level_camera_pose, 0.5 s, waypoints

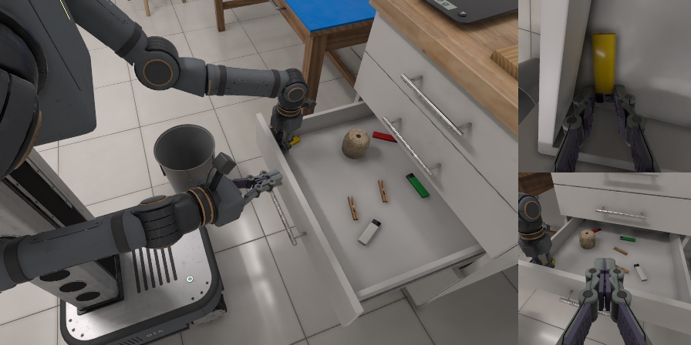R 24 509 352, 77 31 56, 59 0 -81, 0. L 69 757 649, -6 100 -1, 60 3 -80, 22. Camera 1235, 0 81 58, 100 0 0
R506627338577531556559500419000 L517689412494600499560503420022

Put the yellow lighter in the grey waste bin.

L516662414489599492560500420016
